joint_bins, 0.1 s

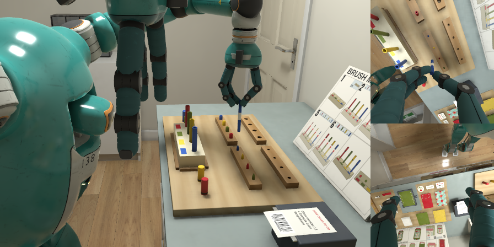R joints 130 104 -73 114 125 -115 -44, 321 -354 373, 0 0 -100, 0 100 0, 126, tips 0 -75 146, 12 74 147, -12 74 147. L joints 117 63 -82 99 -72 89 38, 488 155 222, 1 0 -100, 93 -38 1, 6, tips 0 9 145, 12 -10 145, -12 -18 147. Torso joints 449. Base. Camera 378 -688 493, -3 93 -37, 100 4 1

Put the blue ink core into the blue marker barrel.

128 128 128 128 128 128 128 255 128 128 128 128 128 128 128 128 128 131 136 132 143 133 130 137 4 128 128 128 128 128 128 128 128 128 128 128 128 128
